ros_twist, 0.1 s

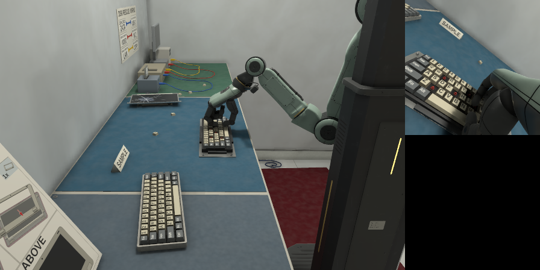R 210 446 29, 0 0 -100, 5 100 0, 6, tips 22 38 129, 24 73 131, 8 52 83, -13 49 74. Base. Camera -941 527 505, 91 -1 -41, -1 -100 0

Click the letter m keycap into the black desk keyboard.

twist: {linear: {x: 0.000, y: 0.000, z: 0.000}, angular: {x: 0.00, y: 0.00, z: 0.00}}
gripper: {position: 0.004}
thumb: {thumb_x: 0.000, thumb_y: 0.012, thumb_z: 0.000}
index: {index_x: 0.000, index_y: -0.009, index_z: 0.000}
middle: {middle_x: 0.000, middle_y: -0.003, middle_z: 0.015}
ring: {ring_x: 0.000, ring_y: -0.005, ring_z: 0.010}
cmd_vel: {linear: {x: 0.000, y: 0.000}, angular: {z: 0.00}}
